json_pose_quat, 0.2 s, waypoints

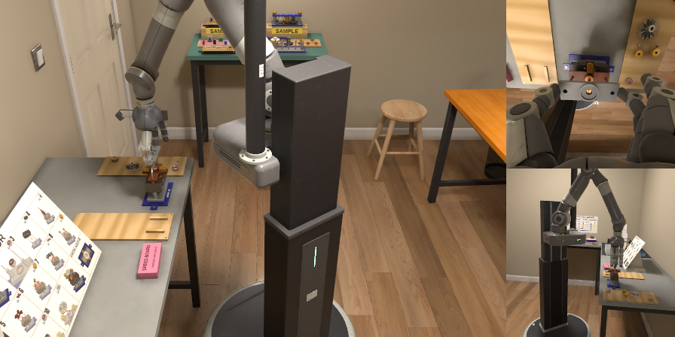R 385 272 1002, 1 -1 -100, 81 -58 1, 101, tips 0 -66 176, 30 96 176, 0 58 178, -30 95 176. Base. Camera -1010 834 1863, 69 -49 -54, -58 -82 -1
{"arm": {"position": [0.385, 0.272, 1.002], "rotation": [0.006, 0.890, 0.456, 0.004], "gripper": 0.101, "thumb": [0.000, -0.066, 0.176], "index": [0.030, 0.096, 0.176], "middle": [0.000, 0.058, 0.178], "ring": [-0.030, 0.095, 0.176]}, "base": [0.000, 0.000, 0.000]}

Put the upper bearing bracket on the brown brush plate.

{"arm": {"position": [0.384, 0.272, 0.996], "gripper": 0.086, "thumb": [0.000, -0.054, 0.177], "index": [0.030, 0.095, 0.176], "middle": [0.000, 0.041, 0.177]}}
